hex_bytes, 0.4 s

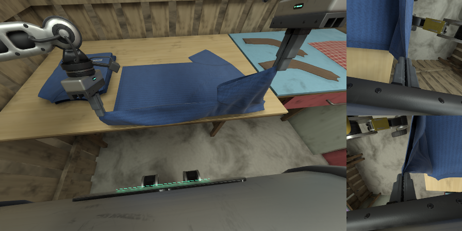R 266 173 260, 4 94 -34, -10 34 93, 2. L -239 313 215, 5 92 -39, 10 -39 -91, 2. Base. Head -6 57. Camera 1212, 0 84 54, 100 0 0

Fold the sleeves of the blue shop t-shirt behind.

7F160299F800800800FFF8008B285C9347EA7FAFFF800800800800800
